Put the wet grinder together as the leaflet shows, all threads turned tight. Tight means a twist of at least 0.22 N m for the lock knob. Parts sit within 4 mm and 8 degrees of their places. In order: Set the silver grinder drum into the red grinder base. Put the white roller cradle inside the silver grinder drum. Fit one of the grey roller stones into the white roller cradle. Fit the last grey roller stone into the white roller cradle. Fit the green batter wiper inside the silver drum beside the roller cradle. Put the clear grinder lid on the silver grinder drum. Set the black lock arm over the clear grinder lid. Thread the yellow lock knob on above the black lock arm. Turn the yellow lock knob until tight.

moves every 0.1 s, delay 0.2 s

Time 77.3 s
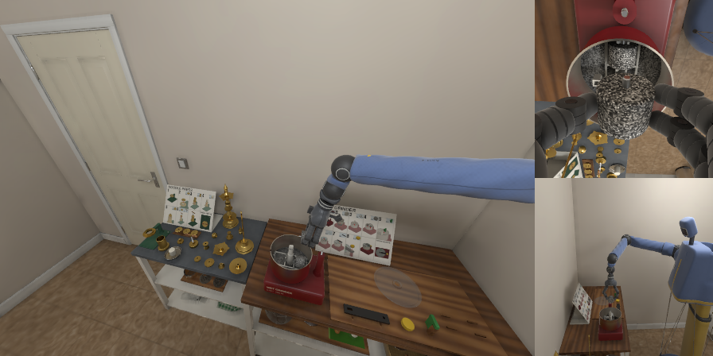C530 R543653390475597506475500403050t500464676i515537678m485536678e645544317

R454519512
R463529510
R475534507
R486533503
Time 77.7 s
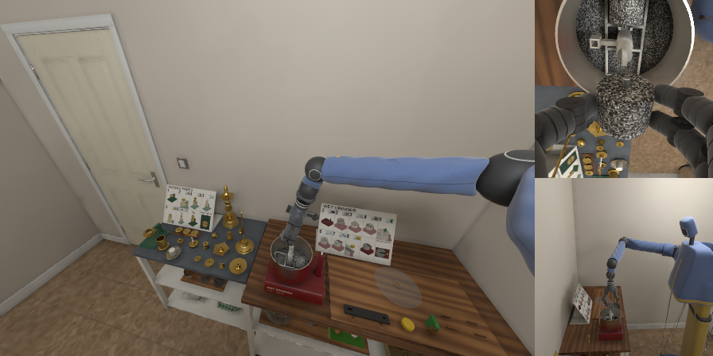C530 R521659396476597506475500403050t500464676i515537678m485536678e629547329

R495523500
R499510498
R499500499
hold
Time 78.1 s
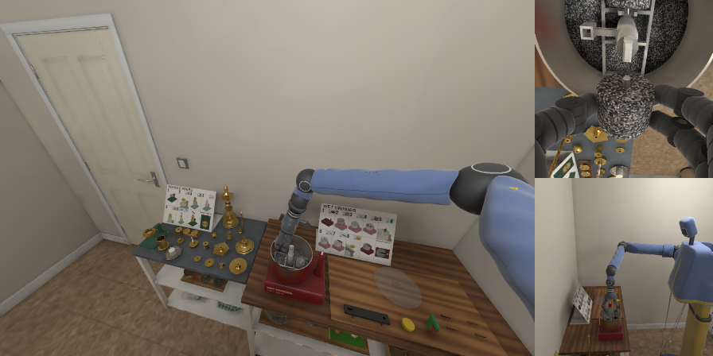C530 R515671397476597506475500403050t500464676i515537678m485536678e622557333

Re497497502
hold
hold
R501510499500500501500
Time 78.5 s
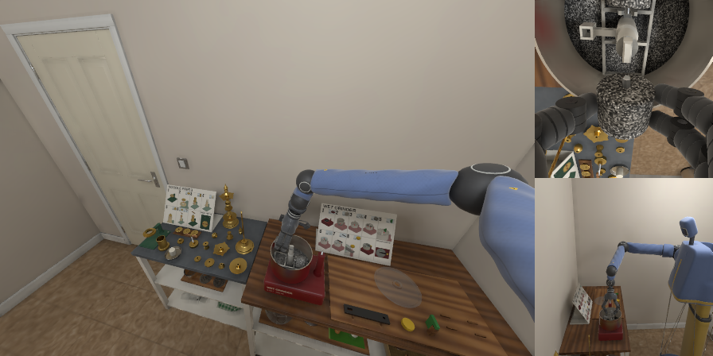C530 R515671398475597507474500403050t500464676i515537678m485536678e622557334

R502522500
R502531499500500501500
R499532500
R498531498e496520501
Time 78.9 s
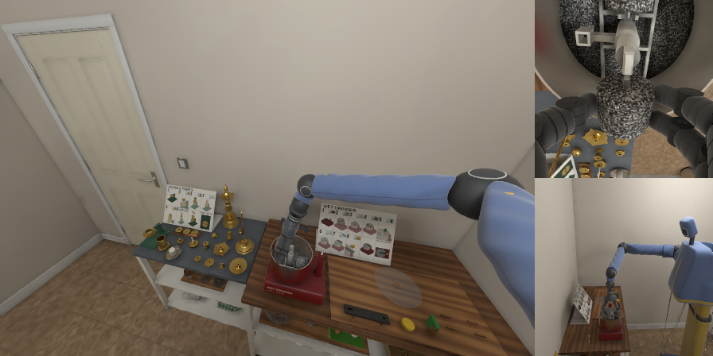C530 R516677398475596507475500403050t500464676i515537678m485536678e623560333

R498526499e496516501
R499518499e497513501
R500515498e500513499
R500509500501500501500e501508499
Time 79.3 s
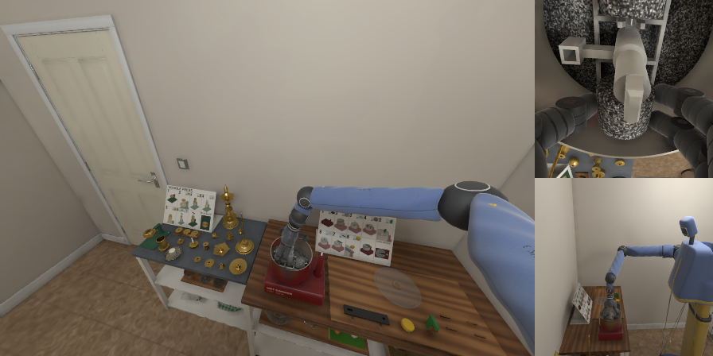C530 R516690398474596507475500403050t500464676i515537678m485536678e621569334

R499509499
R499508499
R499508499
hold
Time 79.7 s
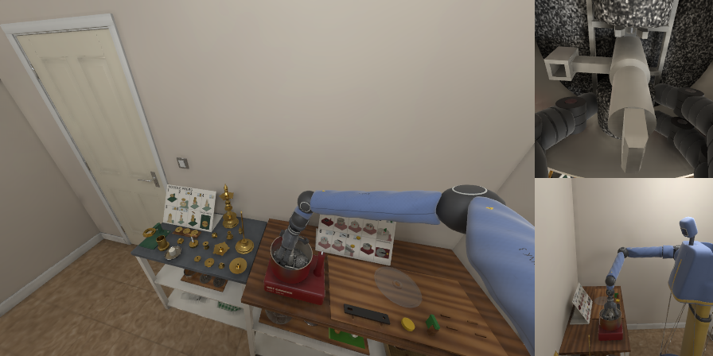C530 R516695398473596507475500403050t500464676i515537678m485536678e621572334

hold
hold
R499499499
R499500499t500524492i500480495m500480495
Rt500508498i500493499m500493499
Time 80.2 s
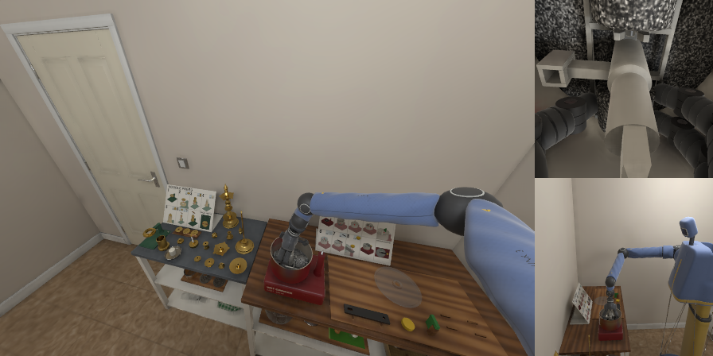C530 R516697398473596507475500403050t500464676i515537677m485536678e621573334

R499499500t500499500i500501500m500501500
Rt500498500i500502500m500502500
Rt500497500i500503500m500503500
Rt500497500i500504500m500504500
Rt500494500i500505500m500504500
Rt500496500i500502500
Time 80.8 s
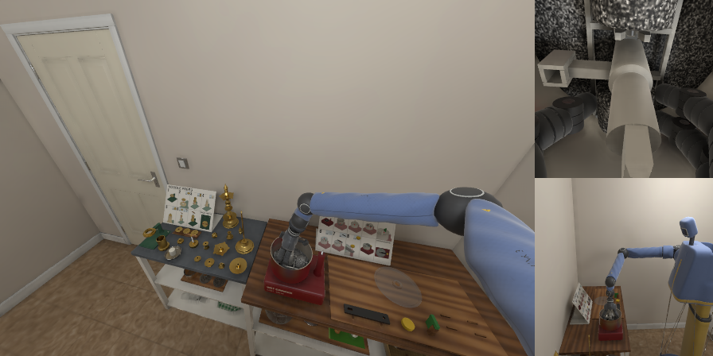C530 R516697398473596507475500403056t500461676i515540678m485539678e621573334

hold
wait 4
R499498499
R499496499
R499489499
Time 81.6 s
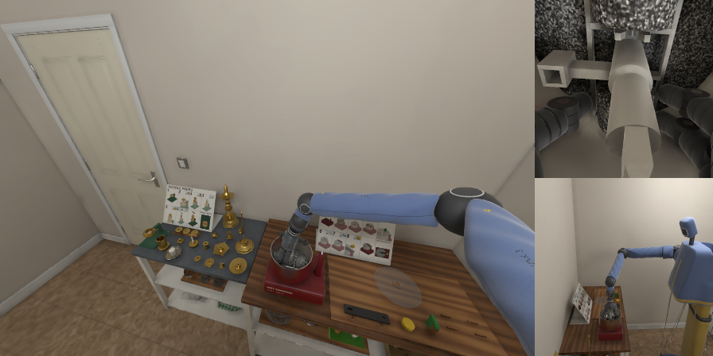C530 R516697398473596507475500403064t500457676i515543678m485542678e621573334

R498481499
R498472500
R498467499
R499463499
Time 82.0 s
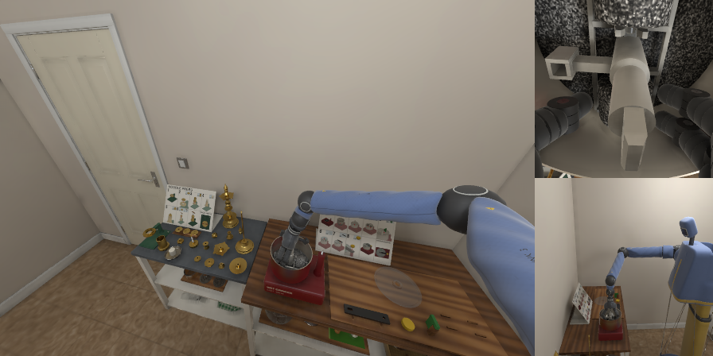C530 R516693398473596507474500403064t500457676i515543678m485542678e622571333

R500463499
R503461498499501499500
R510461495499504499500e512474494
R524466489499509500500
